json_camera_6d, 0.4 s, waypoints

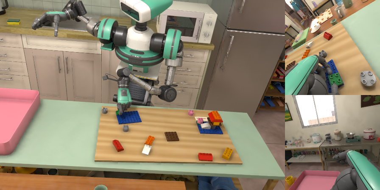R -492 -327 1228, -33 90 -27, -93 -36 -6, 96, tips 15 -12 123, 21 106 124, 4 106 125, -13 107 122, -28 104 102. L -130 95 1363, -17 83 53, -22 -56 80, 16, tips 17 -25 108, 17 -66 108, 6 -45 63, -10 -43 56, -22 -42 51. Base. Camera 1677, 10 -83 -55
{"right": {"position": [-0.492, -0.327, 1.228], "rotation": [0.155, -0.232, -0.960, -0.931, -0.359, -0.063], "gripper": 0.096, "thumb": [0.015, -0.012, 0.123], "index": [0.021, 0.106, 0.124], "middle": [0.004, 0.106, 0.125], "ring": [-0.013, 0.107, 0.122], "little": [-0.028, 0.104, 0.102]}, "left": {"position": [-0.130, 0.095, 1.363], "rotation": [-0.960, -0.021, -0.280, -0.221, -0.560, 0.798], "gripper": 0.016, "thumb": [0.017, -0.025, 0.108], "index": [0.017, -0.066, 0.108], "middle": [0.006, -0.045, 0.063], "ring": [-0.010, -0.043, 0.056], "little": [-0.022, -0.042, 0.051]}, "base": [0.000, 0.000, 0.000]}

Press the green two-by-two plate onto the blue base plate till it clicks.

{"right": {"position": [-0.492, -0.328, 1.229], "rotation": [0.154, -0.233, -0.960, -0.931, -0.359, -0.063], "gripper": 0.096, "thumb": [0.015, -0.012, 0.123], "index": [0.021, 0.106, 0.124], "middle": [0.004, 0.106, 0.125], "ring": [-0.013, 0.107, 0.122], "little": [-0.028, 0.104, 0.102]}, "left": {"position": [-0.127, 0.104, 1.371], "rotation": [-0.962, -0.025, -0.273, -0.213, -0.561, 0.800], "gripper": 0.001, "thumb": [0.017, -0.037, 0.102], "index": [0.019, -0.054, 0.102], "middle": [0.006, -0.045, 0.063], "ring": [-0.010, -0.044, 0.055], "little": [-0.022, -0.042, 0.051]}, "base": [0.000, 0.000, 0.000]}
